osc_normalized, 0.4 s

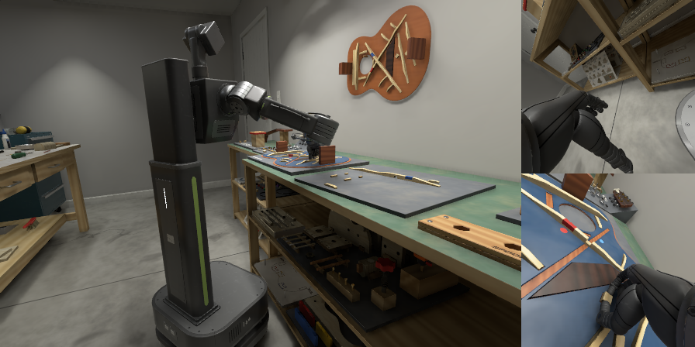R 519 -249 800, 0 0 -100, 98 22 0, 4, tips 15 27 90, 15 51 91, 5 37 54, -9 35 48, -18 35 44. L 128 289 436, 6 5 -100, -98 -21 -7, 81, tips 13 10 103, 18 -89 104, 3 -90 105, -11 -90 102, -24 -88 86. Base. Camera -663 -886 1035, 75 62 -22, 63 -77 -5

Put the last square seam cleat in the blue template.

[0.000, 0.000, 0.000, 0.000, 0.000, 0.000, 0.80, -0.001, -0.035, 0.007, 0.000, 0.037, 0.008, 0.000, 0.000, 0.000, 0.000, 0.000, 0.000, 0.000, 0.000, 0.000, 0.000, 0.000, 0.000, 0.000, 0.000, 0.000, -1.00, 0.000, 0.000, 0.000, 0.000, 0.000, 0.000, 0.000, 0.000, 0.000, 0.000, 0.000, 0.000, 0.000, 0.000, 0.000, 0.000, 0.000, 0.000]
